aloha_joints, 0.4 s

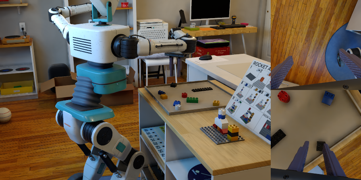R joints 87 24 -85 81 -93 94 41, 521 -115 95, -1 0 -100, -26 96 0, 39. L joints -9 110 17 93 110 -96 9, 383 503 239, 0 0 -100, 0 -100 0, 128. Torso joints 245. Base. Camera -940 -1389 640, 63 71 -32, 74 -67 -3
[-0.151, 1.920, 0.300, 1.627, 1.924, -1.681, 0.158, 1.00, 1.518, 0.428, -1.479, 1.411, -1.621, 1.642, 0.712, 0.30, 0.245, 0.000, 0.000, 0.000]

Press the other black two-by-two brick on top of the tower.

[-0.151, 1.919, 0.299, 1.626, 1.924, -1.681, 0.157, 1.00, 1.487, 0.330, -1.501, 1.295, -1.657, 1.590, 0.606, 0.30, 0.245, 0.000, 0.000, 0.000]
